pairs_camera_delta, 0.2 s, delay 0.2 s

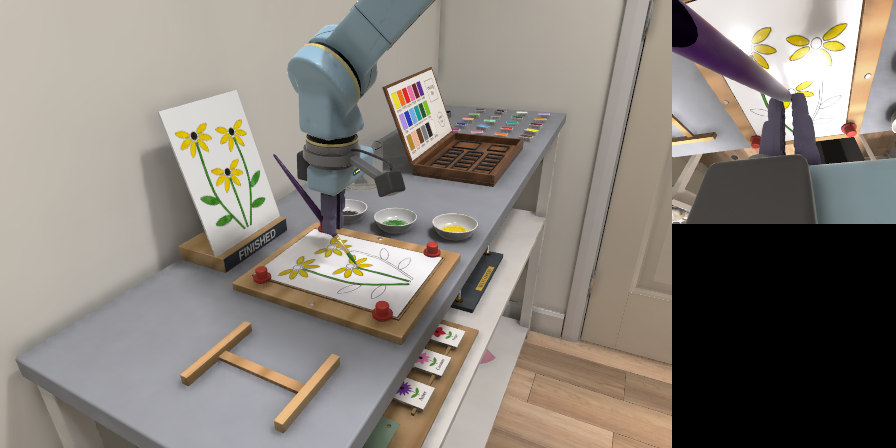R -6 -1 639, -1 88 48, 51 -41 76, 7. Camera 355, -5 -90 -44

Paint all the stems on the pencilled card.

position x=+7 y=-13 z=+10 grip=-7
